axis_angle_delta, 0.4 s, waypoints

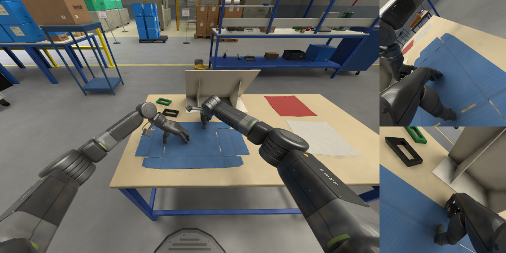R 680 -79 0, -10 0 -100, 100 2 -10, 27, tips 16 19 106, 16 78 108, 6 44 74, -10 40 66, -21 39 59. L 537 74 15, 1 -2 -100, -1 100 -2, 96, tips 16 9 123, 21 -106 124, 4 -106 125, -13 -107 122, -28 -104 102. Base. Head 0 39. Camera 123 1 530, 72 0 -70, 0 -100 0

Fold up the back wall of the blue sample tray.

right position: -0.7 -0.1 -0.2; rotation: -0.18 0.98 0.06 0.3; gripper: 2.6; thumb: 0.0 0.0 0.0; index: 0.0 -0.3 0.0; middle: 0.0 0.0 0.0; ring: 0.0 0.0 0.0; little: 0.0 0.0 0.0
left position: -0.1 0.0 -0.9; rotation: 0.93 0.36 -0.04 1.4; thumb: 0.1 -0.1 0.1; middle: 0.0 -0.2 0.0
base: 0.0 0.0 0.0
